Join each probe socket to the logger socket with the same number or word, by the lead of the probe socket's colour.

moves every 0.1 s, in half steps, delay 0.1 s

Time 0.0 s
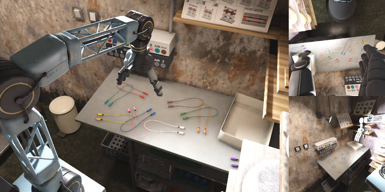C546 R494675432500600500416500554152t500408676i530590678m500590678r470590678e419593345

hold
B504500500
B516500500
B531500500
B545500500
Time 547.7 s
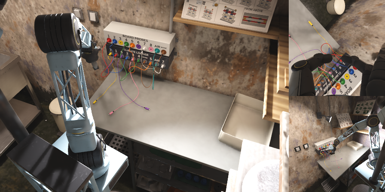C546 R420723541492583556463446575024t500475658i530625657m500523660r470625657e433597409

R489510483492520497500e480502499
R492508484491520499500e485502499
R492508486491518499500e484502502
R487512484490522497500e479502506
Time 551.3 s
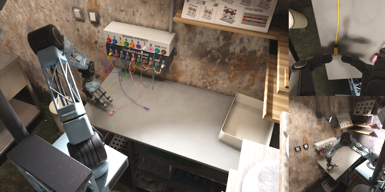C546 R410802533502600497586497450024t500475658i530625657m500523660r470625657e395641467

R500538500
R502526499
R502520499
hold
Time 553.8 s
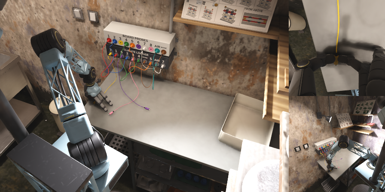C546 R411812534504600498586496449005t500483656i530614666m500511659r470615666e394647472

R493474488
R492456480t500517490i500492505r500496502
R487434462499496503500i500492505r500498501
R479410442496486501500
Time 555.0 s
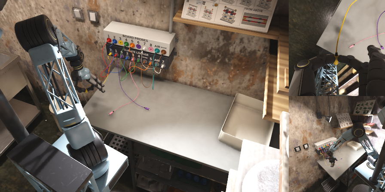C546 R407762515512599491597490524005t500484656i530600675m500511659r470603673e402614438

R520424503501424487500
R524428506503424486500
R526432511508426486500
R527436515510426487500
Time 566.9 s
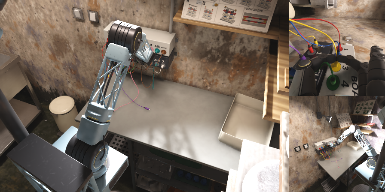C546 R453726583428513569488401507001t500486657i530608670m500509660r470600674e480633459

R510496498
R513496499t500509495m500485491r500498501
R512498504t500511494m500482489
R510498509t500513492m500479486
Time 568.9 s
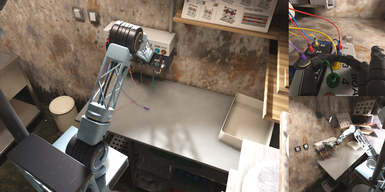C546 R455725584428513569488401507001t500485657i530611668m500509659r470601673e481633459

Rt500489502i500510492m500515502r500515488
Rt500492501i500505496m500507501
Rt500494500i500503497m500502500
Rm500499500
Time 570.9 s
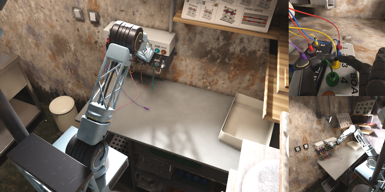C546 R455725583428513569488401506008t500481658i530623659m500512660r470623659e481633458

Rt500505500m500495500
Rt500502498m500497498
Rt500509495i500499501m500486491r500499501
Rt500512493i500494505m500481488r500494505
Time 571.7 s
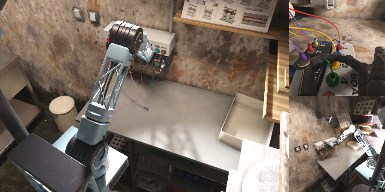C546 R455725583428513568488401506001t500484658i530615665m500508660r470615665e481633458

Rt500513492i500493505m500480487r500493505
Rt500516490i500494504m500476483r500494504
R504502500t500518488i500494503m500473480r500495503
R505502502t500520487i500498501m500471478r500499500e493502505
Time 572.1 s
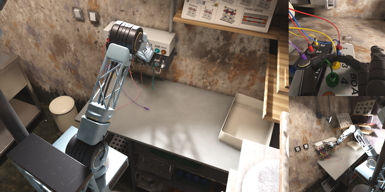C546 R455725583428513568488401506000t500484658i530607671m500508660r470607671e481633458

R507502506i500498501r500499500
R508500510i500496502r500498501
R509500512i500496502r500495503
R510500515
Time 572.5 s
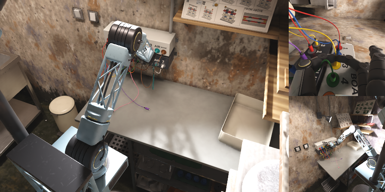C546 R455725583428513568488401506000t500485658i530603673m500507660r470604672e480633459

R512500519i500497501
R515500522
R516502526i500497501
R517502528i500496502
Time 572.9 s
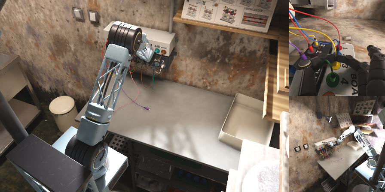C546 R455725583428513568488401506000t500485658i530598675m500507659r470600675e480634460

R520502529
hold
hold
R521502531
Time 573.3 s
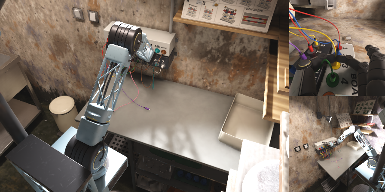C546 R455725583428513568488401506000t500485658i530595677m500507659r470600675e481634460

R522502534
hold
R522502534
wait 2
R511500517500500500500
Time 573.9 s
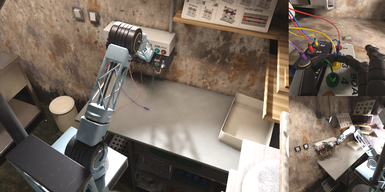C546 R455725583428513568488401506000t500485658i530595677m500507659r470600675e481634460

R501500504i500500499m500472480
R500500500t500513491i500508496m500481487r500506496
Rt500500496i500520489m500500496r500513492
Rt500491499i500527483m500514500r500522485
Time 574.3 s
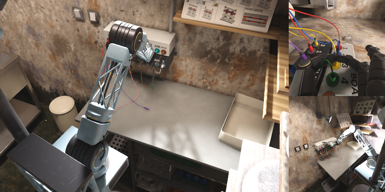C546 R455725583428513568488401506000t500485658i530598675m500507659r470602673e481633459

R501500502t500490500i500522485m500516501r500519486
Rt500490501m500517502r500511491
R498500501500498500500t500492501i500506495m500509502r500505495
R498500501t500496501m500502501r500505496
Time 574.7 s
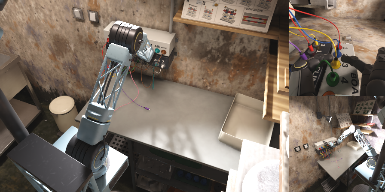C546 R455725583428513568488401506024t500476658i530623659m500523660r470620661e481633459

Rt500498500r500505496
Rt500501500m500498500
R502498499t500502500r500504496
Rr500502498
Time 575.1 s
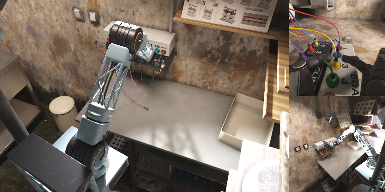C546 R455725583427513567488401506027t500473658i530625657m500523660r470623658e481633459

Rt500502500
hold
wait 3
R507498480
R511496457
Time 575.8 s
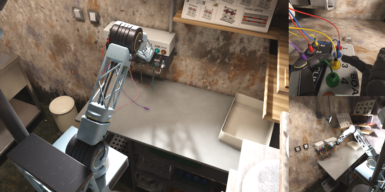C546 R455725583427513567488401506025t500475658i530625657m500523660r470625657e481633459

R504488423
R487480402
R466470385
R455466378499500496500
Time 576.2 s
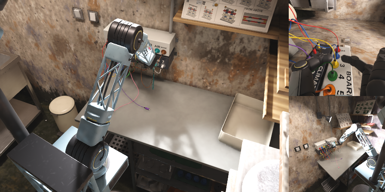C546 R455723570428513568488401506025t500475658i530625657m500523660r470625657e480626451

R461480389490506487500
R472500406482510477500
R481514419477514468500
R488520432471518464500
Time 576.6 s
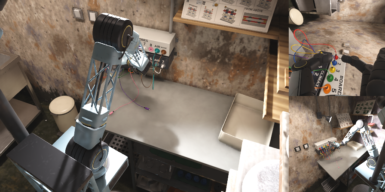C546 R448719547433523570480403512024t500475658i530625657m500523660r470625657e470611433

R493522438468522461500
R499524442465522460500
R505530442462524463500
R509532441462528468500
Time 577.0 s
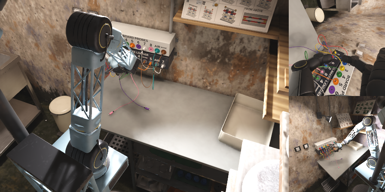C546 R447725533453553570460416537024t500475658i530624657m500523660r470625657e454600414

R512532444468528474500
R514528454476524482500
R516526459480520486500
R516528459480518488500
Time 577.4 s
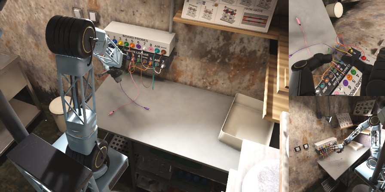C546 R450732521477575563455435561024t500475658i530624657m500523660r470625657e445596401

R514528458483518489500
R514528460484520491500
R516528464484518493500
R518528469485518495500
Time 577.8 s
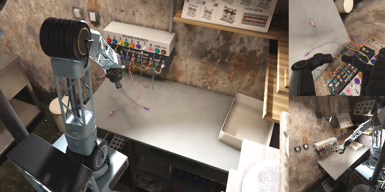C546 R454737513491583555460446574024t500475658i530624657m500523660r470625657e443595397

R520528469486518497500
R520528469488518496500
R519528467488518496500
R521530466486518497500e483502517
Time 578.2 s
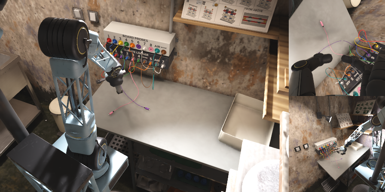C546 R458743506500588548469454583024t500475658i530624657m500523660r470625657e441595398

R530538467483522496500
R539548463480530497500
R547558460478534498500
R551562461478538498500
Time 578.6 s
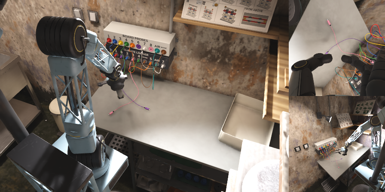C546 R462749500506592539480463591024t500475658i530624657m500523660r470625657e439596402

R558570467477542501500
R567580469474546506500
R574590475475548508500
R573594482478546511500
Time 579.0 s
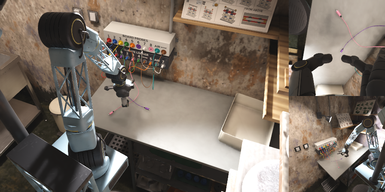C546 R474763492514597520508479597024t500475658i530624657m500523660r470625657e435600420

R566592494482542509500
R564586516486532508500
R561576541491524504500
R557562559494516502500
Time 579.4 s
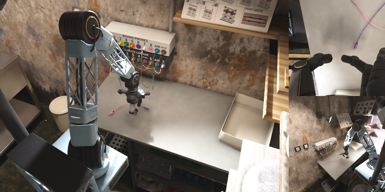C546 R489783490511599502538494592024t500475658i530624657m500523660r470625657e442613446

R553546565498510501500
R542530559500506500500
R529520542
R512508521
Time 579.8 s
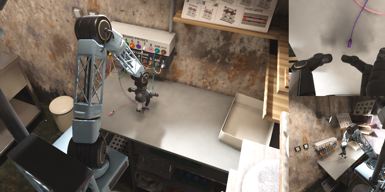C546 R500793503509600498546498589024t500475658i530624657m500523660r470625657e449626462

R504502505502500499500
hold
hold
R499514526504502505500
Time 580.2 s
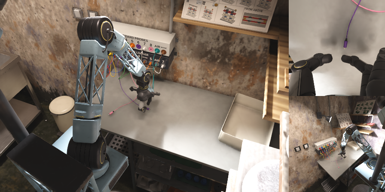C546 R501795505509600498547497588024t500475658i530624657m500523660r470625657e450628464

R500530549506506510500
R503550557507506512500
R500560545508504510500
R499558526
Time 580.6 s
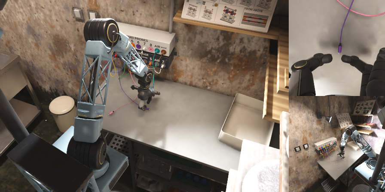C546 R501800513504600501549497587024t500475658i530624657m500523660r470625657e456633468

R499548509503502503500
R499536503
R500524500
R499512498
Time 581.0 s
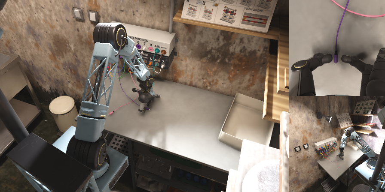C546 R501811517501600503551497586024t500475658i530624657m500523660r470625657e463640472

hold
R500502500
Rt500500501m500498500
Rt500503501m500495500
